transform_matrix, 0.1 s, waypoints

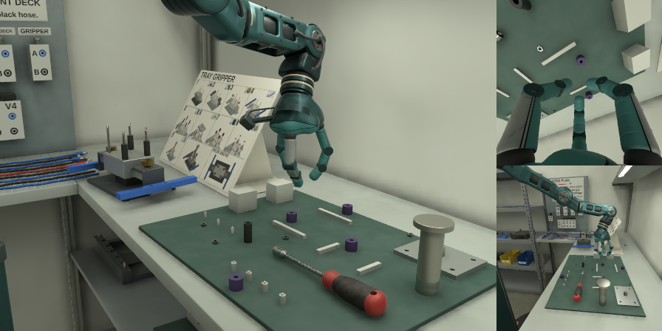R 496 -307 108, 16 -9 -98, 97 -19 17, 27, tips 0 -22 152, 19 11 152, -19 11 153. Base. Camera -393 -400 361, 94 21 -26, 22 -98 0
matrix: 0.207 0.966 0.157 0.496 0.977 -0.195 -0.091 -0.307 -0.057 0.173 -0.983 0.108; gripper: 0.027; thumb: 0.000 -0.022 0.152; index: 0.019 0.011 0.152; middle: -0.019 0.011 0.153
base: 0.000 0.000 0.000

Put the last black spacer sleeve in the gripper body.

matrix: -0.097 0.989 0.111 0.486 0.994 0.103 -0.046 -0.296 -0.057 0.106 -0.993 0.102; thumb: 0.000 -0.023 0.152; middle: -0.019 0.012 0.153
